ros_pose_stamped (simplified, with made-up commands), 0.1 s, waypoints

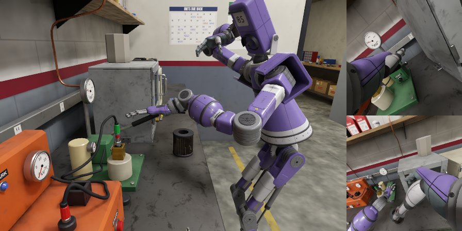R 315 -27 1350, 27 71 -65, 94 -32 5, 96, tips 15 -12 123, 21 106 124, 4 106 125, -13 107 122. L 608 181 1026, 41 1 -91, -91 1 -41, 28, tips 56 -104 74, 26 -140 101, 4 -153 102, -17 -145 97. Camera 490 1111 1388, 0 -95 -31, -100 0 0
right_pose: {position: {x: 0.3152, y: -0.0270, z: 1.3496}, orientation: {x: -0.733, y: -0.535, z: -0.353, w: 0.227}}
right_gripper: {position: 0.0960}
right_thumb: {thumb_x: 0.0149, thumb_y: -0.0120, thumb_z: 0.1231}
right_index: {index_x: 0.0211, index_y: 0.1056, index_z: 0.1242}
right_middle: {middle_x: 0.0039, middle_y: 0.1063, middle_z: 0.1253}
right_ring: {ring_x: -0.0126, ring_y: 0.1067, ring_z: 0.1216}
left_pose: {position: {x: 0.6083, y: 0.1814, z: 1.0257}, orientation: {x: -0.689, y: 0.693, z: -0.147, w: 0.153}}
left_gripper: {position: 0.0282}
left_thumb: {thumb_x: 0.0556, thumb_y: -0.1038, thumb_z: 0.0741}
left_index: {index_x: 0.0264, index_y: -0.1405, index_z: 0.1008}
left_middle: {middle_x: 0.0044, middle_y: -0.1535, middle_z: 0.1018}
left_ring: {ring_x: -0.0173, ring_y: -0.1445, ring_z: 0.0972}

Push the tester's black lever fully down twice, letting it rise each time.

right_pose: {position: {x: 0.3164, y: -0.0263, z: 1.3494}, orientation: {x: -0.733, y: -0.535, z: -0.353, w: 0.227}}
left_pose: {position: {x: 0.6283, y: 0.1815, z: 1.0457}, orientation: {x: -0.697, y: 0.694, z: -0.128, w: 0.129}}
left_thumb: {thumb_x: 0.0550, thumb_y: -0.1035, thumb_z: 0.0743}
left_index: {index_x: 0.0271, index_y: -0.1429, index_z: 0.0973}
left_middle: {middle_x: 0.0046, middle_y: -0.1538, middle_z: 0.1019}
left_ring: {ring_x: -0.0172, ring_y: -0.1442, ring_z: 0.0974}
